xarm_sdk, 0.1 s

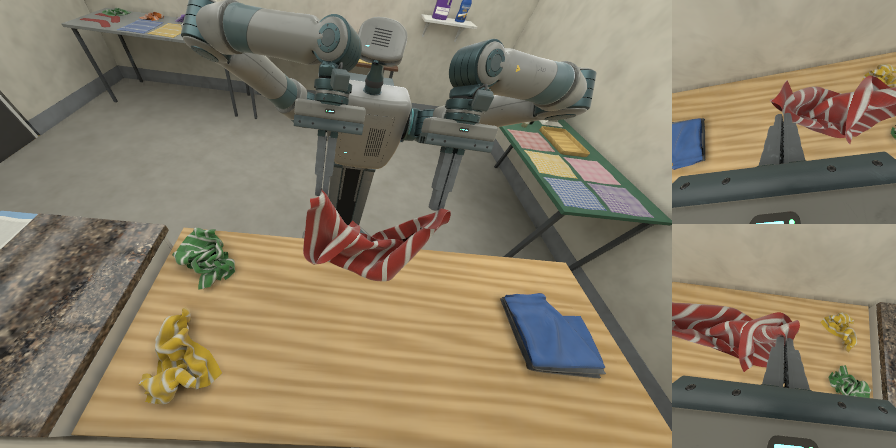R 626 -129 1389, 50 0 -87, 0 -100 0, 3. L 627 121 1388, 50 -1 -87, -1 -100 0, 2. Base. Camera 1012 -113 1752, -63 4 -77, -6 99 11
right.set_servo_cartesian([625.8, -128.9, 1388.7, -180.0, -30.0, -0.3])
right.set_gripper_position(19)
left.set_servo_cartesian([626.6, 120.6, 1388.3, 179.9, -30.1, -0.4])
left.set_gripper_position(13)
base.move(0.0, 0.0, 0.0)

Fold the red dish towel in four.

right.set_servo_cartesian([626.4, -128.9, 1417.7, -179.9, -30.1, -0.3])
right.set_gripper_position(38)
left.set_servo_cartesian([627.2, 120.6, 1416.9, 179.9, -30.1, -0.4])
left.set_gripper_position(36)
base.move(-0.1, 0.0, 0.0)
